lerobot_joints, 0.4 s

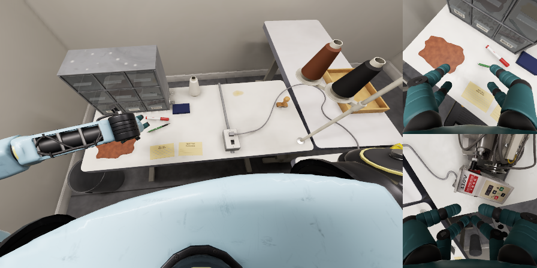R joints 46 133 -116 88 145 -45 121, -16 -656 200, 5 7 -100, -93 37 -2, 24, tips 19 -20 109, 19 20 109, -19 9 131, -19 -7 131. L joints 67 53 -97 126 32 -88 -160, 438 210 188, 48 26 -84, 48 -88 0, 68, tips 18 42 131, 19 -42 131, -19 -42 131, -19 42 131. Torso joints 797. Base. Head -12 65. Camera 111 -14 715, 42 -9 -90, -21 -98 0
{"right_j1.pos": 46.3, "right_j2.pos": 133.3, "right_j3.pos": -115.7, "right_j4.pos": 87.5, "right_j5.pos": 144.9, "right_j6.pos": -44.9, "right_j7.pos": 121.2, "right_grip.pos": 21, "right_thumb_x.pos": 18.6, "right_thumb_y.pos": -20.0, "right_thumb_z.pos": 109.2, "right_index_x.pos": 18.6, "right_index_y.pos": 19.9, "right_index_z.pos": 108.6, "right_middle_x.pos": -18.6, "right_middle_y.pos": 8.6, "right_middle_z.pos": 131.4, "right_ring_x.pos": -18.6, "right_ring_y.pos": -6.9, "right_ring_z.pos": 130.8, "left_j1.pos": 67.0, "left_j2.pos": 52.7, "left_j3.pos": -97.4, "left_j4.pos": 126.2, "left_j5.pos": 31.6, "left_j6.pos": -88.3, "left_j7.pos": -160.2, "left_grip.pos": 61, "left_thumb_x.pos": 18.5, "left_thumb_y.pos": 42.1, "left_thumb_z.pos": 131.0, "left_index_x.pos": 18.6, "left_index_y.pos": -42.1, "left_index_z.pos": 131.4, "left_middle_x.pos": -18.6, "left_middle_y.pos": -42.4, "left_middle_z.pos": 131.0, "left_ring_x.pos": -18.6, "left_ring_y.pos": 42.0, "left_ring_z.pos": 130.8, "t1.pos": 796.8, "forward.pos": 0.0, "left.pos": 0.0, "turn_left.pos": 0.0, "pan.pos": -11.9, "tilt.pos": 64.6}

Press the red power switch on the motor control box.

{"right_j1.pos": 77.1, "right_j2.pos": 128.0, "right_j3.pos": -131.4, "right_j4.pos": 52.1, "right_j5.pos": 139.1, "right_j6.pos": -58.3, "right_j7.pos": 126.3, "right_grip.pos": 21, "right_thumb_x.pos": 18.6, "right_thumb_y.pos": -20.0, "right_thumb_z.pos": 109.2, "right_index_x.pos": 18.6, "right_index_y.pos": 19.9, "right_index_z.pos": 108.7, "right_middle_x.pos": -18.6, "right_middle_y.pos": 8.2, "right_middle_z.pos": 131.3, "right_ring_x.pos": -18.6, "right_ring_y.pos": -6.4, "right_ring_z.pos": 130.6, "left_j1.pos": 67.1, "left_j2.pos": 52.6, "left_j3.pos": -97.3, "left_j4.pos": 126.2, "left_j5.pos": 31.7, "left_j6.pos": -88.4, "left_j7.pos": -160.3, "left_grip.pos": 61, "left_thumb_x.pos": 18.5, "left_thumb_y.pos": 42.1, "left_thumb_z.pos": 130.9, "left_index_x.pos": 18.6, "left_index_y.pos": -41.9, "left_index_z.pos": 131.4, "left_middle_x.pos": -18.6, "left_middle_y.pos": -42.1, "left_middle_z.pos": 131.0, "left_ring_x.pos": -18.6, "left_ring_y.pos": 42.9, "left_ring_z.pos": 130.9, "t1.pos": 795.9, "forward.pos": 0.0, "left.pos": 0.1, "turn_left.pos": 0.0, "pan.pos": -11.9, "tilt.pos": 64.5}
